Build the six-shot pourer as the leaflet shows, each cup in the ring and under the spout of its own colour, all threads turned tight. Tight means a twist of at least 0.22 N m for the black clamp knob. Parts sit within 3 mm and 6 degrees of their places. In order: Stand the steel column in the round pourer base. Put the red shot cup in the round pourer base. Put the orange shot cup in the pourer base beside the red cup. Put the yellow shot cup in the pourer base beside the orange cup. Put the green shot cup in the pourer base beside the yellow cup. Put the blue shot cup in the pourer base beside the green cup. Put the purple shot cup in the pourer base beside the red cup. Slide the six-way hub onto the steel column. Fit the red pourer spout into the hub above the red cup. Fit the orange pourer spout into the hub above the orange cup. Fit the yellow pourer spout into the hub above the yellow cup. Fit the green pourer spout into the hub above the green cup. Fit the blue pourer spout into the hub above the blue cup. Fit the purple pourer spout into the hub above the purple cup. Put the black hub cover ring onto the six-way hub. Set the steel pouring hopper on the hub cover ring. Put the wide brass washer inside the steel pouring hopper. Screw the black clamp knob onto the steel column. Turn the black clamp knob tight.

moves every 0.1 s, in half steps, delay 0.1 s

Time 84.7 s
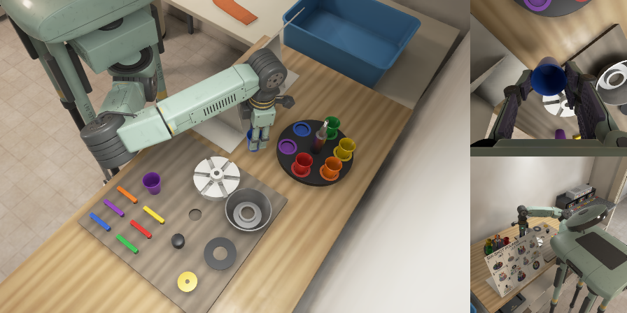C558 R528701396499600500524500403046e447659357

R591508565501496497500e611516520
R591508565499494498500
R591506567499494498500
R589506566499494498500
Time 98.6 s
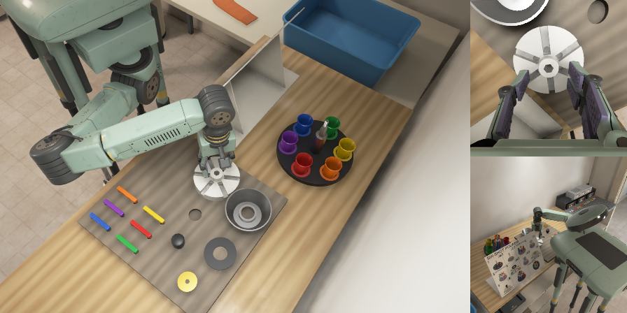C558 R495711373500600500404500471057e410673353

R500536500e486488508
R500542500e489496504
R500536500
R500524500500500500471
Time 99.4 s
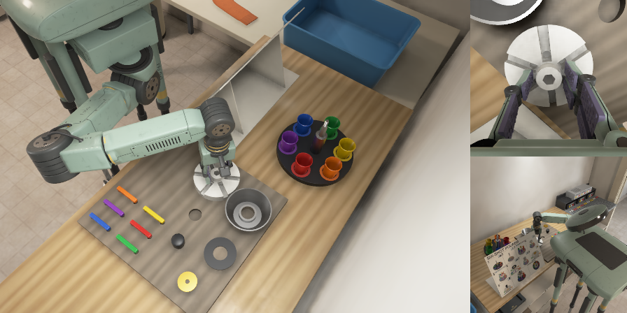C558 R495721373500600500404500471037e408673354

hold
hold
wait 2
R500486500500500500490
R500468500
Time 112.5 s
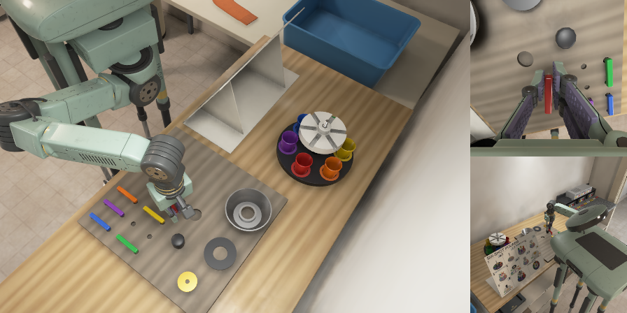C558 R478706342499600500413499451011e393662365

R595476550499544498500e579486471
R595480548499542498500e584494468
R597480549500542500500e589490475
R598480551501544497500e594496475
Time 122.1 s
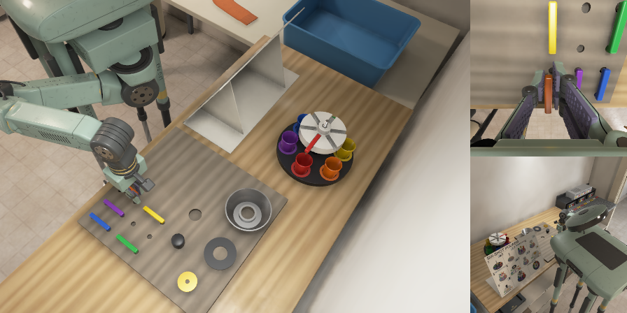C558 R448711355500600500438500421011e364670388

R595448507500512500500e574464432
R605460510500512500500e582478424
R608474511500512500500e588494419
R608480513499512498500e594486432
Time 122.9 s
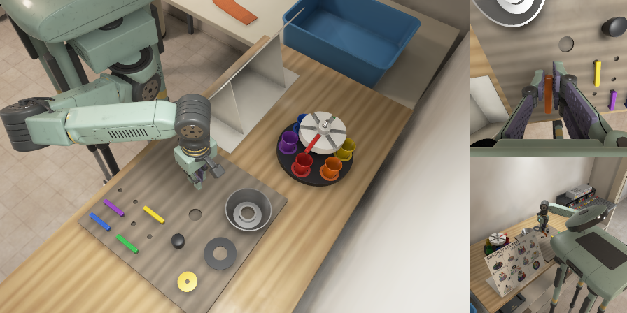C558 R493701359499600500426500433011e402660362

R612490511499512498500e611506460
R610490512499510498500e611504471
R611492509499510498500
R611490509499512498500
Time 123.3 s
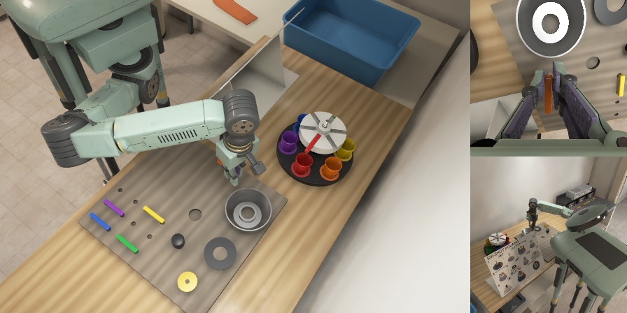C558 R513699361499600500421500438011e426659356

R610490510499512498500
R610490510499512498500e612514500
R613490509499512498500e616522505
R613492509499512498500e615512519
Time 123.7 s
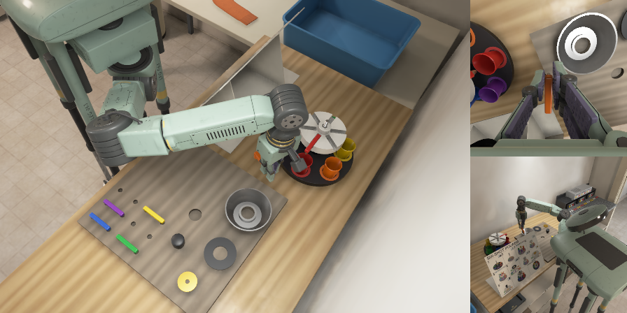C558 R536697363499600501416500446011e450660357

R611492509497512499500
R610490510497512497500
R610490512497510497500
R607490515499510498500
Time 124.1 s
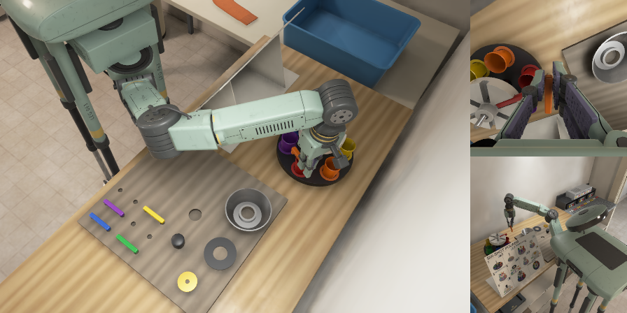C558 R562694366499600501411500453011e473660366

R601490526499510498500
R588492538497510497500
R559496552497510497500
R532502558497508499500
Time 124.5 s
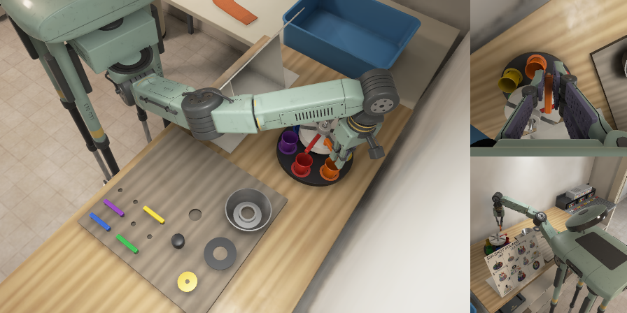C558 R577693374500600500409500459011e492661380

R512512540
R504518522
R500514506
R499506503502500499500
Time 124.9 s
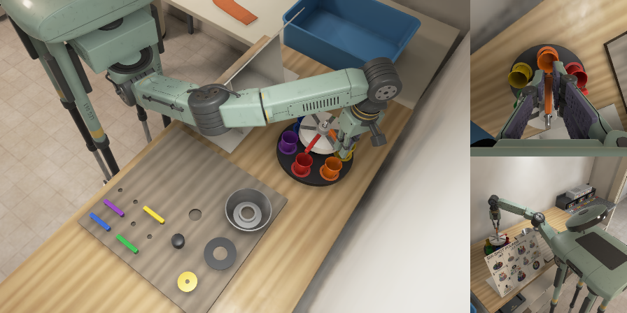C558 R579696380500600499408500461011e493662380

hold
R500500500
hold
R501504502
R499510503500498500500
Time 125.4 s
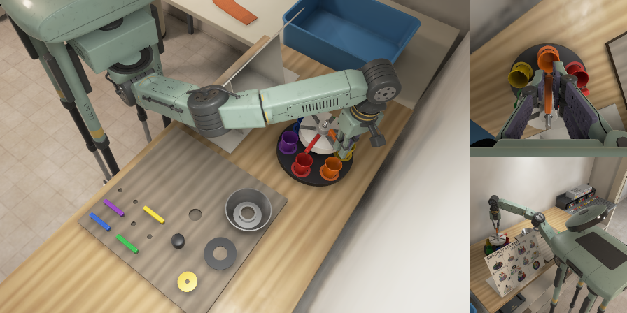C558 R579696380500600500408500461011e493662380

R499512503
R501512502
R500512500
R500512500
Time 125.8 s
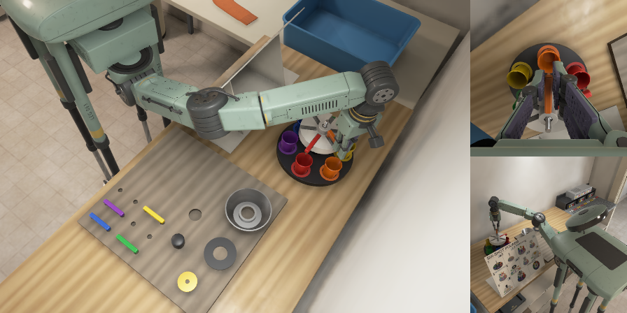C558 R579698381500600500408500460011e492663379

R500512500
R500510500
R499512498
R500512500
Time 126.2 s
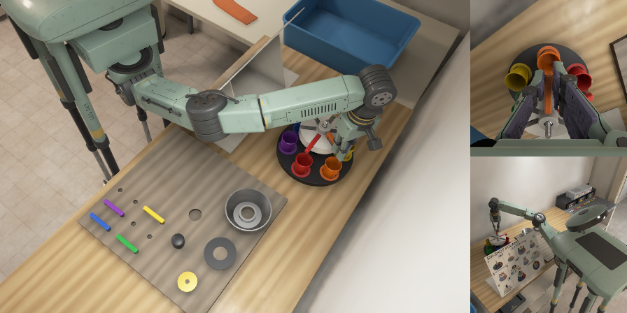C558 R579701380500600500408500460011e492664378

R500512500
R500510500
R500512500
hold
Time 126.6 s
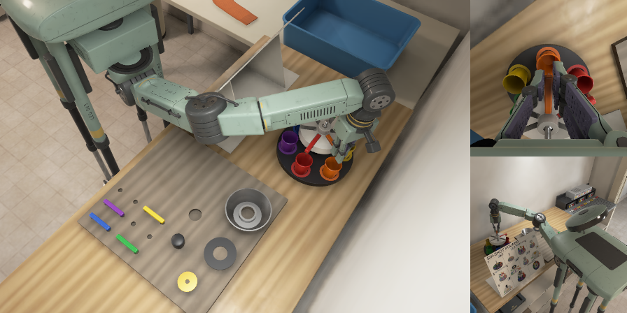C558 R579703380500600500408500460011e491665377

R500504500
hold
hold
R500500500500500500513
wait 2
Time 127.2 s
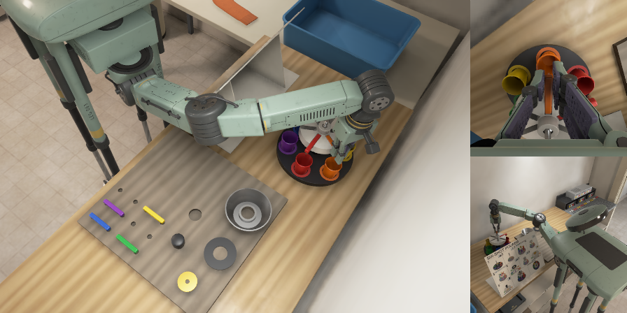C558 R579704380500600500408500460014e491665376

hold
hold
hold
R500496500
R500484500
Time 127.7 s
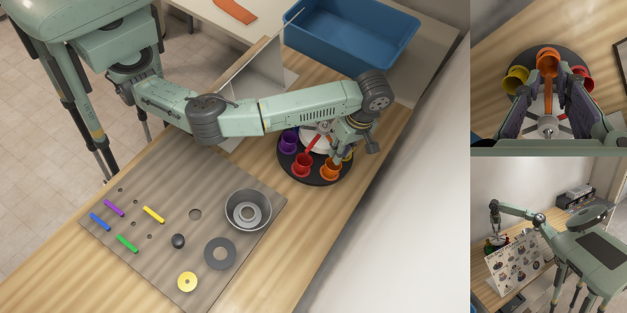C558 R579704380500600500408500460025e491665377

R497470499500498500500
R488456498
R473452491497496499506
R448472482496492500500
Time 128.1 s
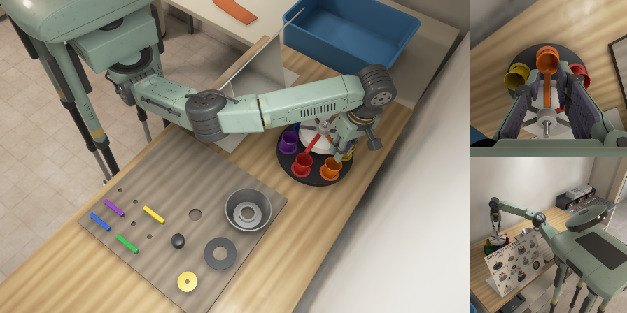C558 R576696380500600499409500459025e490661377

R424496472495490498500
R407512466495488498500
R399518467497488497500
R397522468497486497500
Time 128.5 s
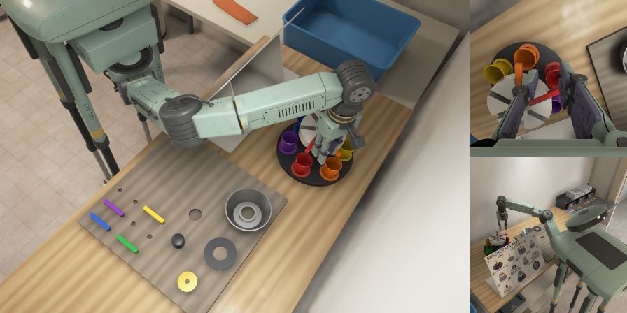C558 R561696374503600496412500452031e470659365

R393524465495486498500
R395522464496486500500e391512460
R395522464496486500500e392518466
R397522464497488499500
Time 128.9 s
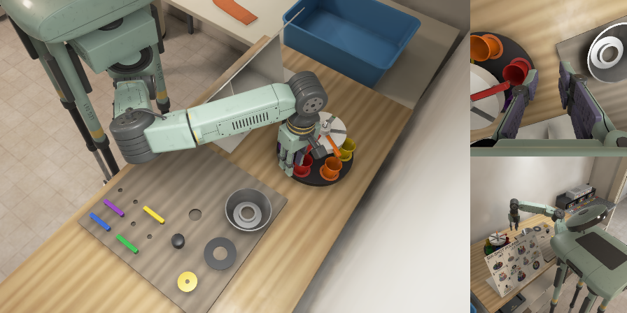C558 R539701368506600492417500444031e446660356

R395524464497488497500
R395522464497486497500
R393522465495486498500
R395522464495486498500
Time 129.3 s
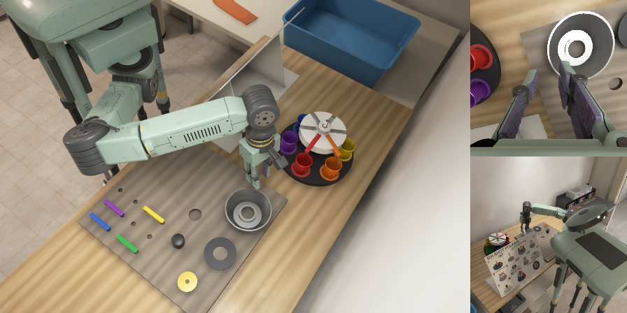C558 R517705360510599489423501436031e421665354

R398522465497486497500
R398522465497486497500e392550515
R395522464497488497500e390556522
R398522465497488497500
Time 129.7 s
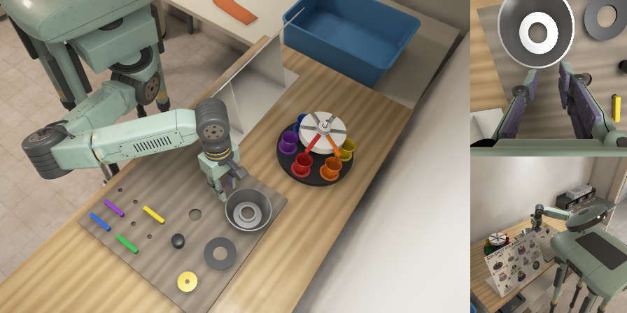C558 R496710353514598487430500429031e398676357

R398522465497486497500
R396522466497486497500
R399520467497488497500
R411518471497490497500
